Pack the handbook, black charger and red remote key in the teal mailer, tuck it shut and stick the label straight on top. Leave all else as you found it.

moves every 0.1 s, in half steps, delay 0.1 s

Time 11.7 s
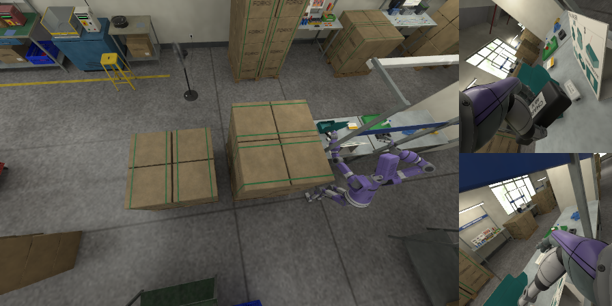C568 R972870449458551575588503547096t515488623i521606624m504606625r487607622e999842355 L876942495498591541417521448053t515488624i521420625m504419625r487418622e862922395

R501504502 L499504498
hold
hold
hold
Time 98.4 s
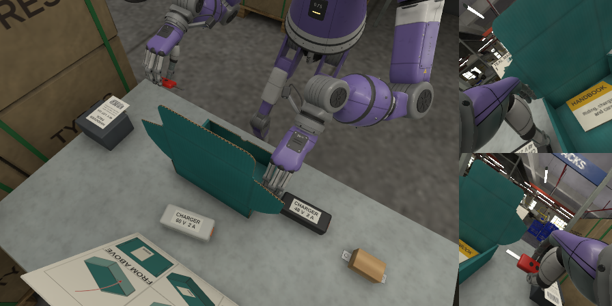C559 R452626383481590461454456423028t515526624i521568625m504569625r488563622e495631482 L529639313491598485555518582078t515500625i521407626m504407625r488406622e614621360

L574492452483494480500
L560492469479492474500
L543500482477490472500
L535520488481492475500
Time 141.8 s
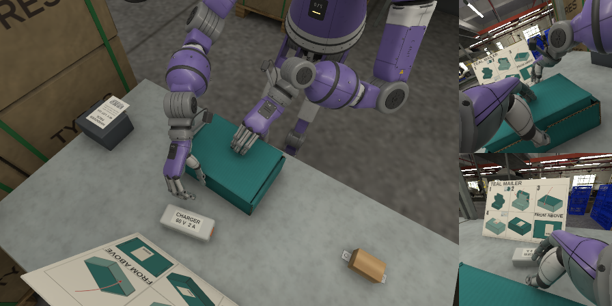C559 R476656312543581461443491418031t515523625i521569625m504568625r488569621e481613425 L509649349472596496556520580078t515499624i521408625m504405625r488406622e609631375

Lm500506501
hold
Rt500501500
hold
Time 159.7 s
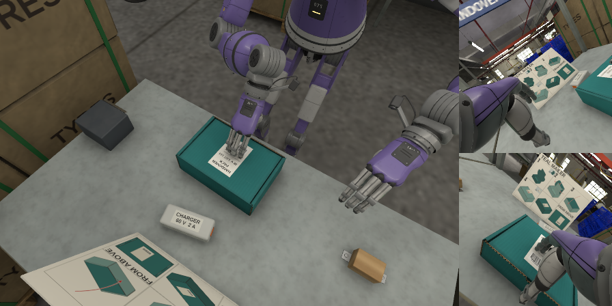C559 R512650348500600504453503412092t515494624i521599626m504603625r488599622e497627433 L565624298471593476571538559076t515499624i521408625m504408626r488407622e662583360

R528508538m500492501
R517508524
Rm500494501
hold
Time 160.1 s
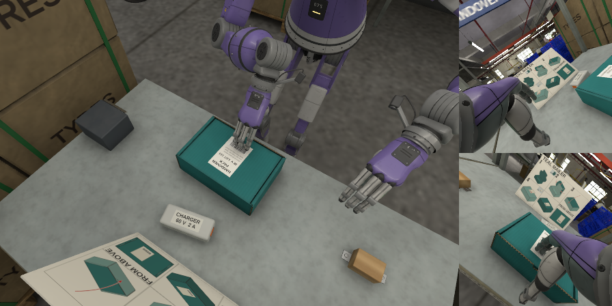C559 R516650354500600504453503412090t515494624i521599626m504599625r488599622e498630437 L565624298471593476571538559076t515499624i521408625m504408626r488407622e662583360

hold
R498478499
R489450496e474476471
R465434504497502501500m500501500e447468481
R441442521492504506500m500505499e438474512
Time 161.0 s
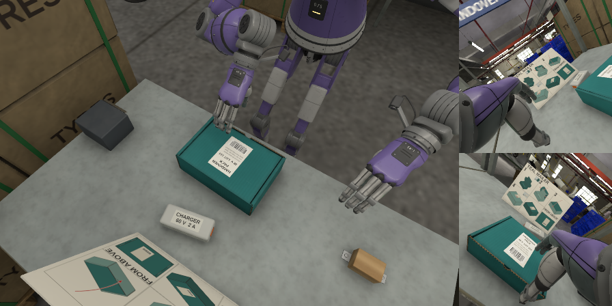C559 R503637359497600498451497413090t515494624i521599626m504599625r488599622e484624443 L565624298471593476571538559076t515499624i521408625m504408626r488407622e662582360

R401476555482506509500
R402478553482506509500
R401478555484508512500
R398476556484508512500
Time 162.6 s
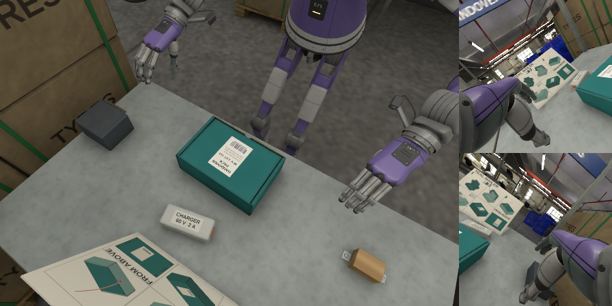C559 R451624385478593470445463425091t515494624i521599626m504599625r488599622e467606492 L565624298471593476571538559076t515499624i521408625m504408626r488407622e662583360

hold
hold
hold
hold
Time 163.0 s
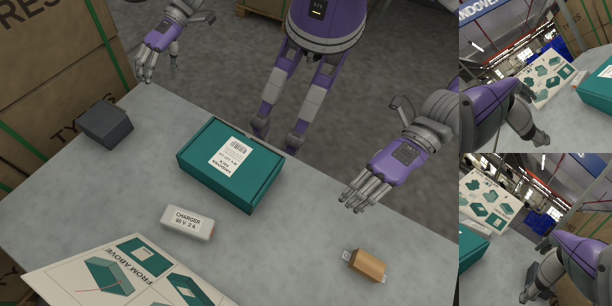C559 R451624385478593470445463425091t515494624i521599626m504599625r488599622e467606492 L565624298471593476571538559076t515499624i521408625m504408626r488407622e662583360

done
